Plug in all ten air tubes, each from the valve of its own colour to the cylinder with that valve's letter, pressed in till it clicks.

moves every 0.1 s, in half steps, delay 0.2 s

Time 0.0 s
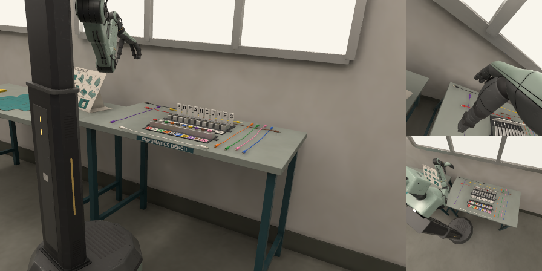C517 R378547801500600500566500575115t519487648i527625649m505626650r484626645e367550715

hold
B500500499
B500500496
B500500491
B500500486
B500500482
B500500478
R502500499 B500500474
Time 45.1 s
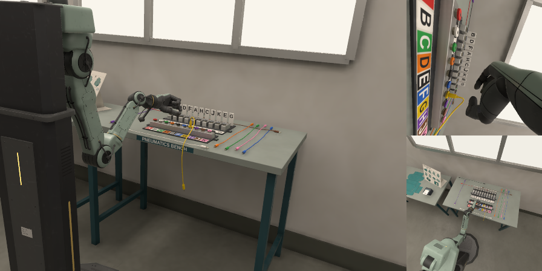C517 R478602670593537502505481598012t522534629i523578630m508553590r487548580e396630573

hold
hold
hold
hold
hold
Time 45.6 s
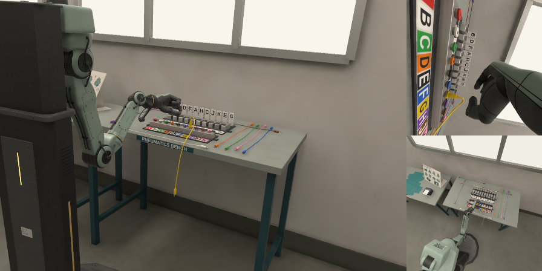C517 R478602670593537502505481598012t522534629i523578630m508553590r487548580e396630573

hold
hold
hold
hold
hold
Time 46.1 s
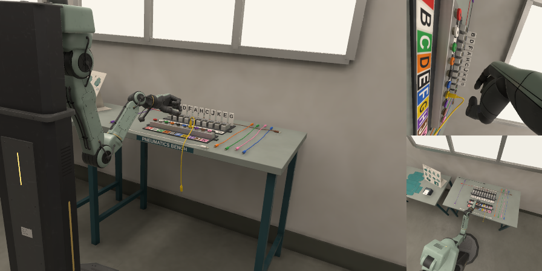C517 R478602670593537502505481598012t522534629i523578630m508553590r487548580e396630573

hold
hold
hold
hold
hold
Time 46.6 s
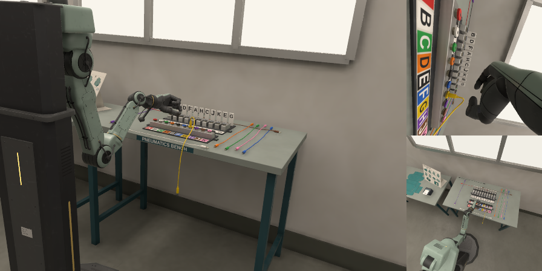C517 R478602670593537502505481598012t522534629i523578630m508553590r487548580e396630573

hold
hold
hold
hold
hold
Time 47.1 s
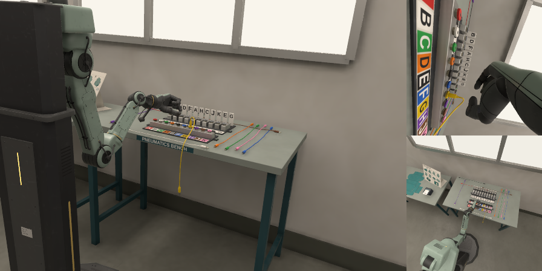C517 R478602670593537502505481598012t522534629i523578630m508553590r487548580e396630573

hold
hold
hold
hold
hold
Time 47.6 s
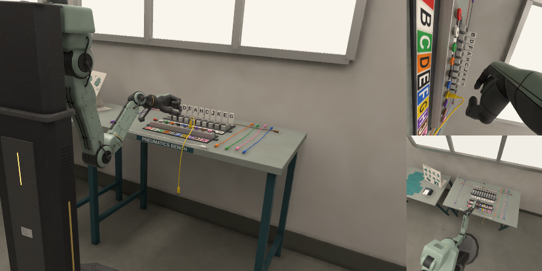C517 R478602670593537502505481598012t522534629i523578630m508553590r487548580e396630573

hold
hold
hold
hold
hold
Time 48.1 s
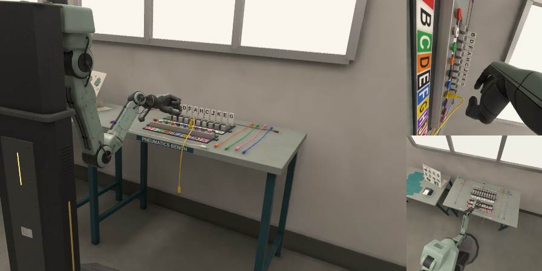C517 R478602670593537502505481598012t522534629i523578630m508553590r487548580e396630573

hold
hold
hold
hold
hold
